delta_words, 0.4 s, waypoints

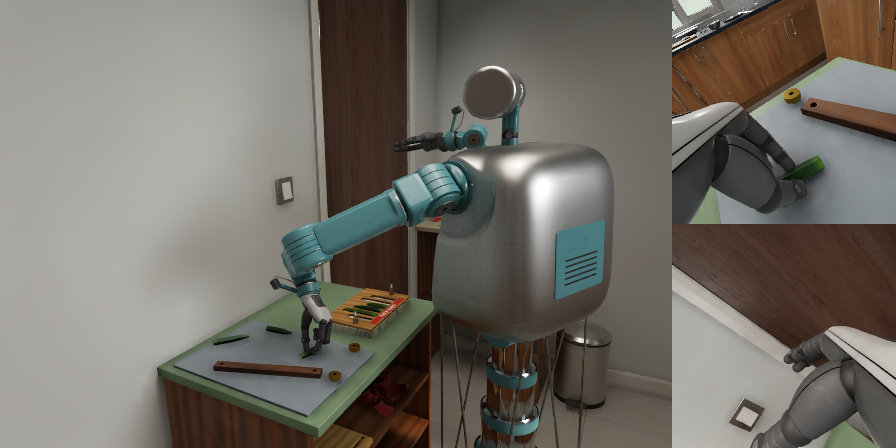R 208 108 1525, -98 3 -17, -16 23 96, 96, tips 15 -12 123, 21 106 124, 4 106 125. L -86 592 1115, -22 94 -25, -75 0 66, 5, tips 16 -31 124, 16 -58 125, 6 -43 73. Base. Camera 615, -1 23 97, 100 4 0

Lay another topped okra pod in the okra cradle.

R right 0 L right 2 up 38 away 1 ccw 3 close 5t500494499i501505499m500500496 B500500500
